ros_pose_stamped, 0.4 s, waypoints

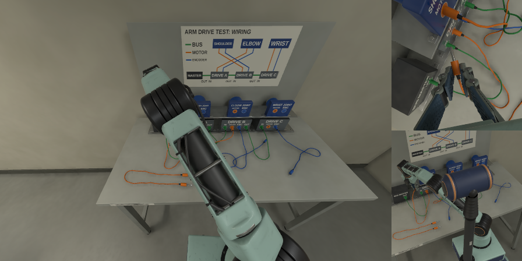R 627 272 181, 22 -23 -95, -72 -69 -1, 14. Base. Camera 3 139 663, 74 3 -67, 4 -100 0
pose: {position: {x: 0.6273, y: 0.2721, z: 0.1815}, orientation: {x: 0.907, y: -0.389, z: 0.149, w: 0.061}}
gripper: {position: 0.0144}
base: {forward: 0.0000, left: 0.0000, turn_left: 0.000}

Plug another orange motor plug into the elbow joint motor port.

pose: {position: {x: 0.5618, y: 0.1931, z: 0.2714}, orientation: {x: 0.945, y: -0.290, z: 0.141, w: 0.048}}
gripper: {position: 0.0000}
base: {forward: -0.0001, left: 0.0001, turn_left: 0.000}
